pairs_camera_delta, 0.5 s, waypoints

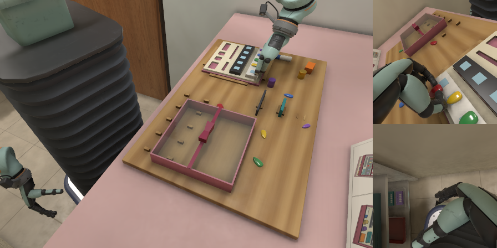R -410 250 738, 89 33 31, -42 85 33, 81, tips 13 -10 103, 18 89 104, 3 90 105. L 214 -156 695, -12 56 82, 44 -71 54, 7, tips 15 -25 91, 16 -51 92, 5 -38 53. Base. Camera 1255, -2 -67 -74

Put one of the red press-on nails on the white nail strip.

R: position x=+0 y=+0 z=+0 rotation rx=+0.1 ry=+0.0 rz=+0.0 thumb thumb_x=+0 thumb_y=+0 thumb_z=+0 index index_x=+0 index_y=+0 index_z=+0 middle middle_x=+0 middle_y=+0 middle_z=+0 | L: position x=-16 y=-1 z=+2 rotation rx=+0.5 ry=+2.0 rz=+2.0 grip=-7 thumb thumb_x=+1 thumb_y=-3 thumb_z=-1 index index_x=+0 index_y=+4 index_z=-2 middle middle_x=+0 middle_y=+0 middle_z=+0 | base forward=+0 left=+0 turn_left=+0.0
